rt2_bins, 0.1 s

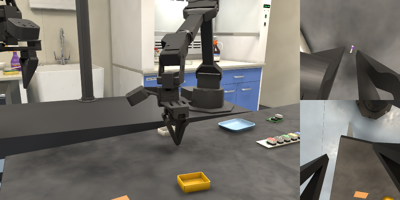R 307 -201 157, 3 0 -100, -59 81 -2, 66. L 405 169 16, 4 5 -100, 98 -19 3, 18. Camera 928 -68 259, -92 30 -24, 31 95 0

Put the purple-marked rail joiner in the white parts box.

0 128 128 128 128 128 128 0 128 128 128 128 128 128 186
